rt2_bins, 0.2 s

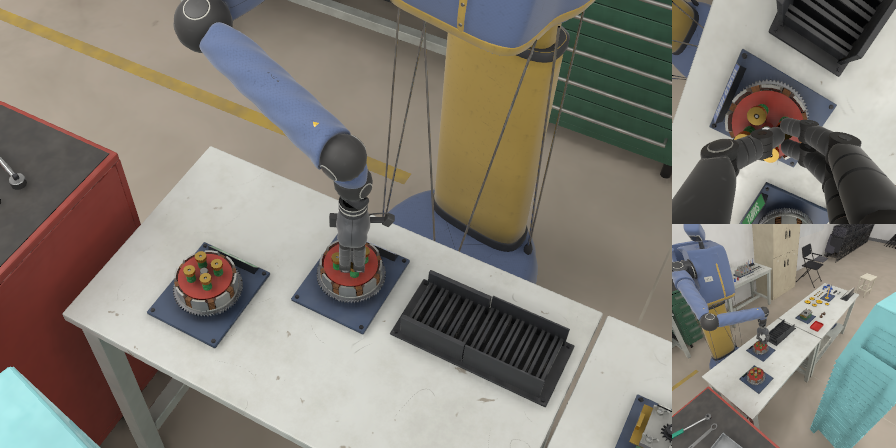R 646 126 125, 1 -1 -100, 81 59 0, 0, tips 0 -11 174, 15 4 174, -15 7 174. Base. Camera 1534 888 1749, -46 -42 -79, -65 76 -3

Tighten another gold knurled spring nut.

0 127 128 128 128 127 56 255 128 128 128 128 128 128 128 128 128 128 128 128
